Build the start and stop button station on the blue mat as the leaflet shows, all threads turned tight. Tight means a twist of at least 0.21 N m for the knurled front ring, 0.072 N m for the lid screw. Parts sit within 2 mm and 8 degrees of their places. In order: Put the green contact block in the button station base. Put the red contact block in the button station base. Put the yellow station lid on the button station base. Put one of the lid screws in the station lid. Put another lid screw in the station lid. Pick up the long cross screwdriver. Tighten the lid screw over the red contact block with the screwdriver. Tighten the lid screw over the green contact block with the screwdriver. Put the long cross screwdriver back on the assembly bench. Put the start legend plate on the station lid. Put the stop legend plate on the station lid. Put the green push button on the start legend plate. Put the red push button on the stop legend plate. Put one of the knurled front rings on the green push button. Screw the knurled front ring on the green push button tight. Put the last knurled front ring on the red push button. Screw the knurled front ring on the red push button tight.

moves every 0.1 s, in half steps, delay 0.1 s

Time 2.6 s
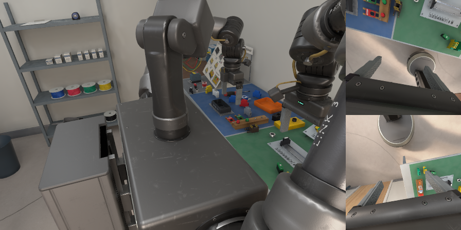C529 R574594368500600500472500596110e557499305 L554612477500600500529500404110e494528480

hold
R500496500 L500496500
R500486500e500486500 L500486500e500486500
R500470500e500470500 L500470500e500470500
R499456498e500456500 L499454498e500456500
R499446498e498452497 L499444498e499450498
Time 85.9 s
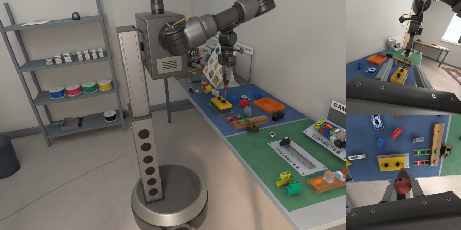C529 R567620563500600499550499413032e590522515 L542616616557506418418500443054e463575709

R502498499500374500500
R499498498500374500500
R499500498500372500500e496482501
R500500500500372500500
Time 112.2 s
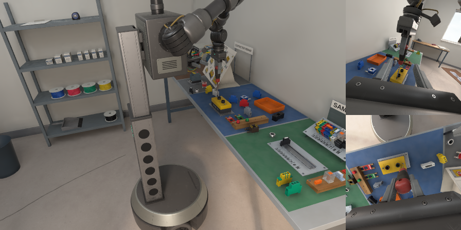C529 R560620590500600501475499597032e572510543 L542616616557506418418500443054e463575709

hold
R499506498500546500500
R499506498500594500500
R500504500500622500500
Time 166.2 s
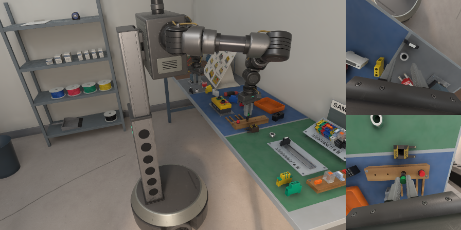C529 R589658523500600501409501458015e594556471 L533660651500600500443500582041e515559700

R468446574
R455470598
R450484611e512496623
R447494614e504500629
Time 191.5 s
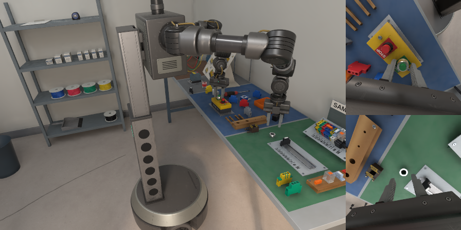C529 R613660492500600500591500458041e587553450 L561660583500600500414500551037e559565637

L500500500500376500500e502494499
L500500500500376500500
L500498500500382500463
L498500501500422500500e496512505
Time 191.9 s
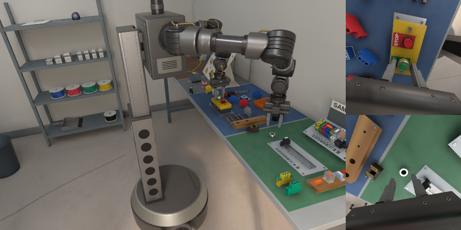C529 R612660492500600500591500458041e587554450 L562660583500600501405500470037e560564637

L500500503500466500500
hold
L498500501500508500500
L498500501500548500500
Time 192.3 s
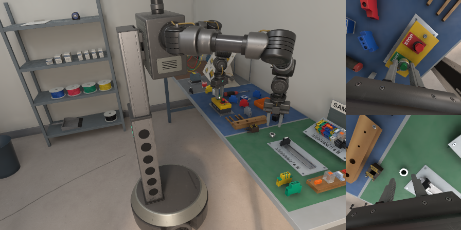C529 R612660492500600500591500458041e587553451 L562660583500600500421500439029e559565638

L498500501500594500500
L498500501500620500500
L498500501500628500500e506474485
L498500501500628500500
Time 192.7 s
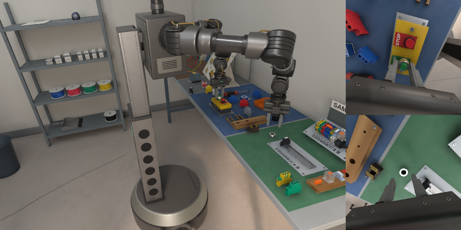C529 R613660492500600500591500458041e587553450 L562660583500600500401500485029e560563637

L498500501500628500500e507468482
L497500500500628500500
L497500500500628500500
L497500500500628500500
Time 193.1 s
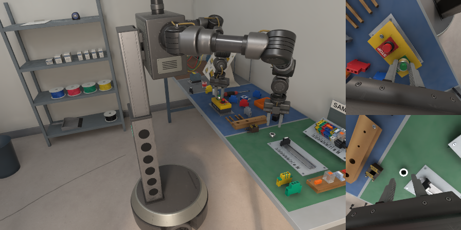C529 R613660492500600500591500458041e587554450 L562660583500600500424500565029e561557634

L497500500500626500500e505470479
L497500502500628500500
L497500502500628500500
Re500500500 L497500502500628500500e500494497
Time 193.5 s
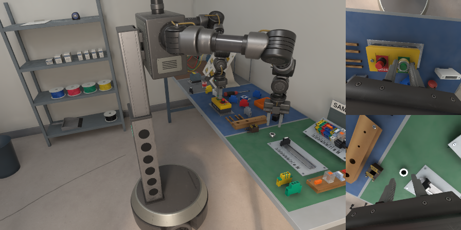C529 R613660492500600500591500458041e587553451 L562660583501600500500500600029e562552631

L497500502500628500500
Re501500502 L497500502500628500500e499506506
L497500502500628500500
Re501500502 L497500502500628500500e499506506
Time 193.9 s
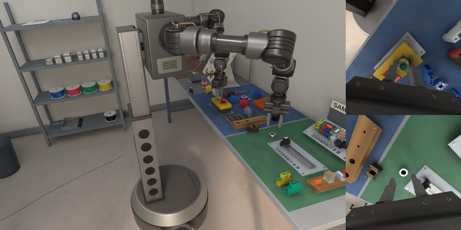C529 R613660492500600500591500458041e587553451 L562660583500600500576500565029e562551630

L497500502500628500500
Re500500500 L498500504500628500500e499506506
Re500500500 L498500504500626500500e500502500
L498500504500626500500
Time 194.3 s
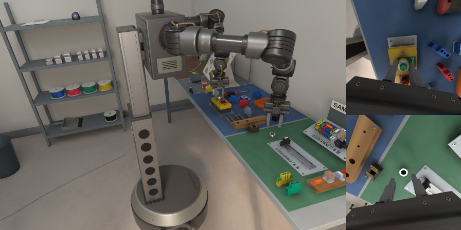C529 R613660492500600500591500458041e587553451 L562660583500600499599500484029e562551630

Re501500502 L500500503500628500500e500500497
L500500503500628500500
L500500503500620500500
L500500503500580500500
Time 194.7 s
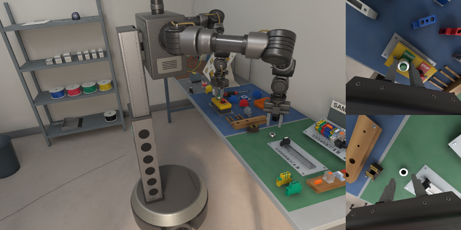C529 R612660492500600500591500458041e587553451 L562660583499600500552500414029e562550630

hold
hold
L500500503500500500500
hold
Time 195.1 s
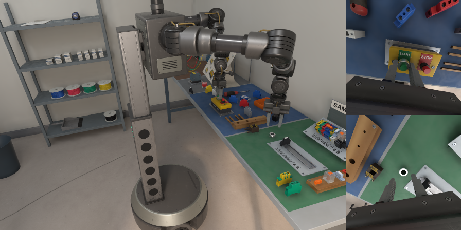C529 R613660492500600500591500458041e587553451 L562660583499600500519500402029e562548628

L500500503500500500510
L500500503500500500508
hold
hold
L500500500500474500500
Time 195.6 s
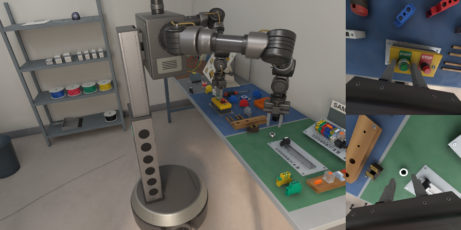C529 R613660492500600500591500458041e587553451 L562660583499600500519500402036e562548628

L500500497500428500500
L499500498500390500500
L500500500500374500500
L498500501500372500500
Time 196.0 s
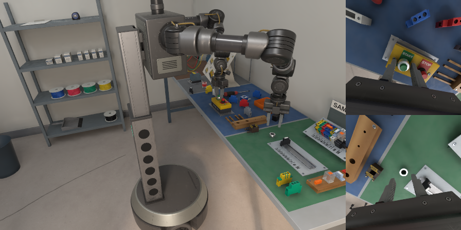C529 R613660492500600500591500458041e587553451 L562660583499600500556500417037e562551631

L500500500500374500500
L500500500500374500500
L499500498500372500500
L500500500502374499500e496524508
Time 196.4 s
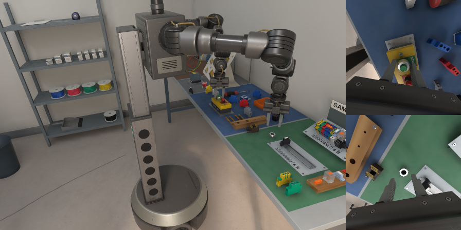C529 R613660492500600500591500458041e587553451 L562660583500600499599500489037e561557635

L500500500502372499500
L500500500500374500500
L500500500500374500500
L500500500500372500500e495522506
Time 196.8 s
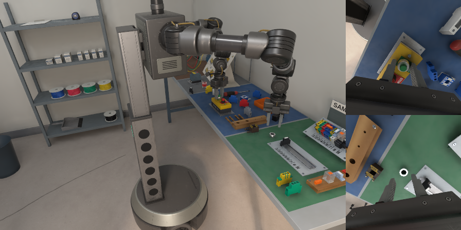C529 R613660492500600500591500458041e587553451 L562660583500600500573500568037e560563637

L498500501500374500500e499506498
L500500500500374500500e502494496
L500500500500374500500e502494496
L500500500500374500500e502494496
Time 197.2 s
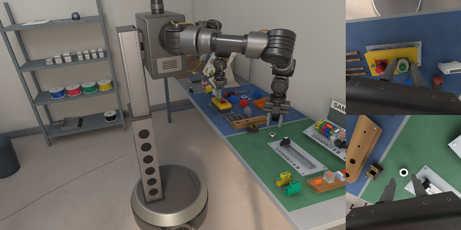C529 R613660492500600500591500458041e587553451 L562660583500600500496500600037e559565638

L500500500500372500500
L500500500500374500500e501500494
L498500501500372500500e500500497
L500498500500372500500e500498497
